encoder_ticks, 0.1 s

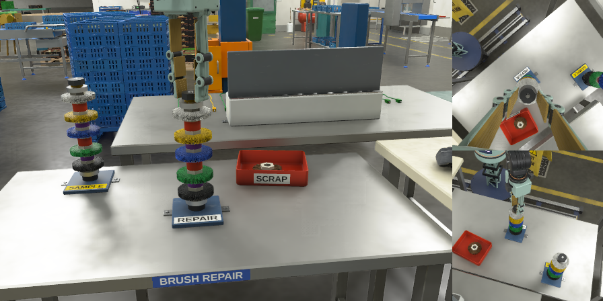R joints -31 42 86 0 52 -101, 777 442 311, 0 0 -100, 74 67 0, 54. Torso joints 160. Camera -149 468 505, 93 -10 -35, -12 -99 -2
1700,2526,3022,2048,2645,895,54,160

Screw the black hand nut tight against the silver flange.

1700,2526,3022,2048,2645,662,54,160
